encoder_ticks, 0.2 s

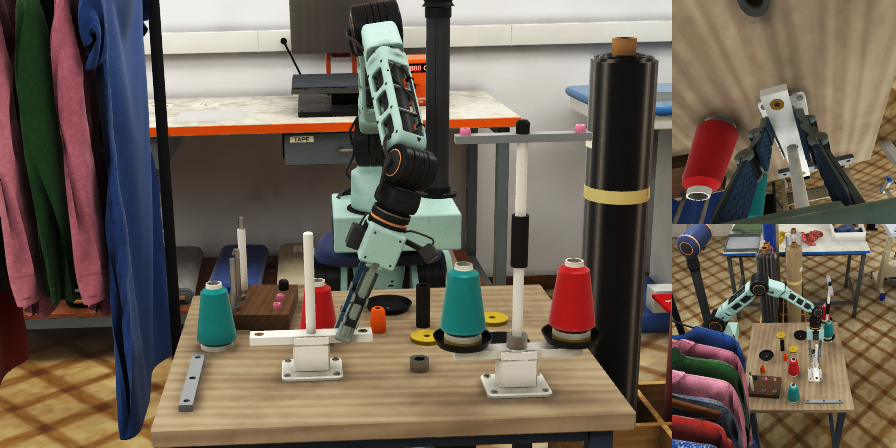R joints 6 40 11 91 -36 56 -67, 578 -95 81, 1 -38 -93, 100 2 0, 29. Torso joints 230. Base. Camera 2078 -131 656, -97 2 -26, 2 100 -2
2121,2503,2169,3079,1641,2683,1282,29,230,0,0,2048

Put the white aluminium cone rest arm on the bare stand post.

2121,2505,2169,3077,1640,2682,1282,44,230,0,0,2048
